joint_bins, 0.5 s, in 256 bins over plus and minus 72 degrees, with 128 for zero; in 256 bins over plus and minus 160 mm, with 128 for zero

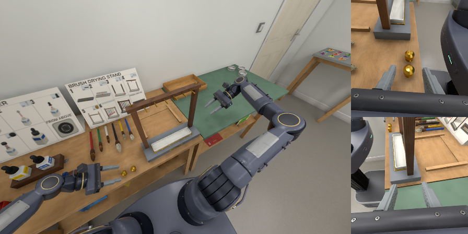R joints 79 53 74 66 -17 99 -104, 421 -431 995, 4 80 -60, 100 -1 5, 50. L joints -95 -53 -106 129 -23 44 94, 311 154 900, 2 -82 -57, -100 -3 0, 55. Torso joints 492. Base. Camera 43 -33 1503, 60 -27 -75, -41 -91 0

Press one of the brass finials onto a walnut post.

128 128 128 128 128 128 128 115 117 123 115 130 121 115 130 126 128 128 128 128
